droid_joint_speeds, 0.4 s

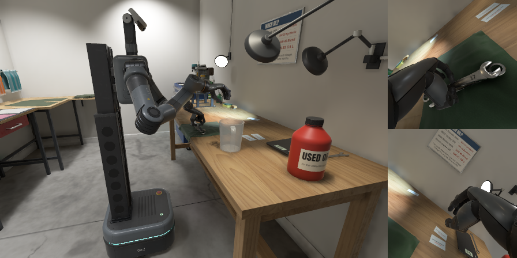R joints 4 55 -26 141 -3 -57 57, 533 -169 222, 56 10 -82, 81 13 57, 20, tips 17 29 124, 25 65 125, 6 65 124, -14 66 121. L joints 26 25 -69 119 -5 -102 87, 429 -8 24, 0 0 -100, -98 -21 -1, 4, tips 17 -31 108, 25 -57 110, 6 -45 63, -14 -43 56. Torso joints 635. Base. Camera 111 -1165 389, 23 92 -31, 97 -24 0

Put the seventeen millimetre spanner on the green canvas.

[0.00, 0.00, 0.00, 0.00, 0.00, 0.00, 0.00, 0.80, 0.000, 0.000, 0.000, 0.000, 0.000, 0.000, 0.000, 0.000, 0.000, 0.000, 0.000, 0.000, 0.00, 0.01, -0.01, -0.01, 0.00, 0.02, 0.02, 1.00, 0.000, 0.000, 0.000, 0.000, 0.000, 0.000, 0.000, 0.000, 0.000, 0.000, 0.000, 0.000, 0.001, 0.000, 0.000, 0.000]
